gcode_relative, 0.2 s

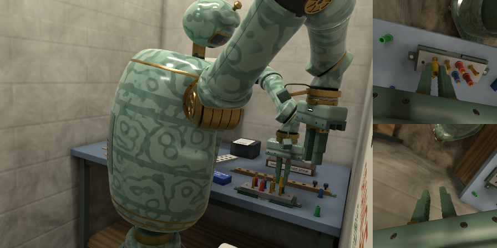R 313 -288 1030, -1 0 -100, -1 100 0, 19. L 396 -37 882, 1 0 -100, -74 67 -1, 12. Base. Camera -96 -852 1203, 20 96 -18, 98 -19 7

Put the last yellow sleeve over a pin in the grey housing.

T2 G91 G1 X0.4 Y-0.1 Z-12.1 A0.0 B0.0 C0.0 S0.4
